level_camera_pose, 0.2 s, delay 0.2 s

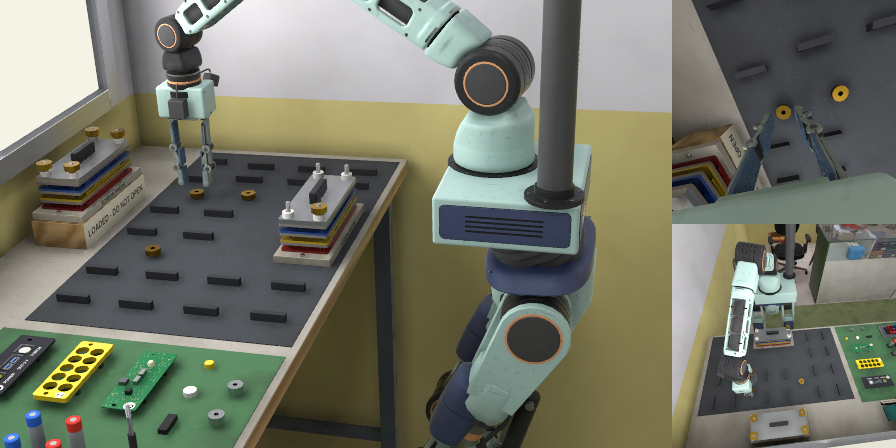R -309 724 1868, 0 100 1, 97 0 -26, 37. Base. Camera 776, -2 41 91, 100 5 0
R423681717500600501597500474037 B500500500

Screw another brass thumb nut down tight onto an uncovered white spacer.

R423684717500600501597500474037
